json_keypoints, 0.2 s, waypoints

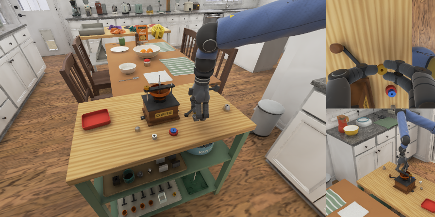R 681 -191 54, -1 -1 -100, -100 -9 1, 11, tips 0 -18 157, 15 16 159, -15 16 159. Base. Head -3 38. Camera 142 -9 525, 79 -3 -62, -4 -100 0
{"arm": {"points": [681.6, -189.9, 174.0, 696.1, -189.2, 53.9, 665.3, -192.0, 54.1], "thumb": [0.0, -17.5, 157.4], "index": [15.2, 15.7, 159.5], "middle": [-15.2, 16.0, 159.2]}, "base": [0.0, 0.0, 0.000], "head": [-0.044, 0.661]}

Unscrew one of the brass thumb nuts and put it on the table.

{"arm": {"points": [675.4, -197.9, 138.5, 684.3, -198.5, 18.4, 664.3, -198.2, 18.6], "thumb": [0.0, -2.4, 147.8], "index": [15.2, 2.9, 153.0], "middle": [-15.2, 4.0, 153.0]}, "base": [0.2, 0.4, 0.000], "head": [-0.041, 0.661]}
